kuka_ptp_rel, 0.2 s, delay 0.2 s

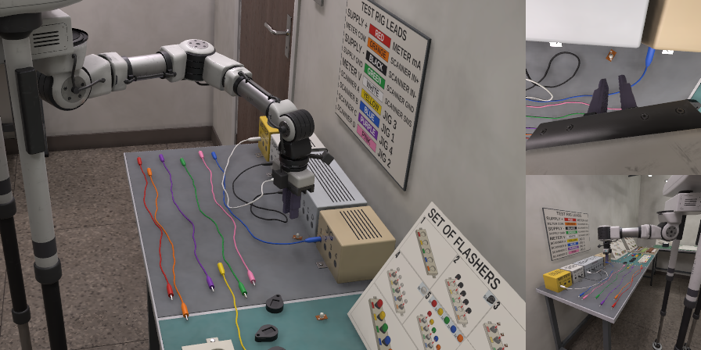R joints -9 89 98 96 -87 -81 -84, 655 -331 87, 1 -1 -100, -6 -100 1, 19. Torso joints 679. Base. Camera -254 -1430 946, 53 71 -47, 82 -58 5

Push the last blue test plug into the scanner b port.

PTP_REL {A1 -6.61, A2 0.03, A3 0.72, A4 3.52, A5 0.96, A6 0.51, A7 -4.14}
SET_torso({t1 3.8})
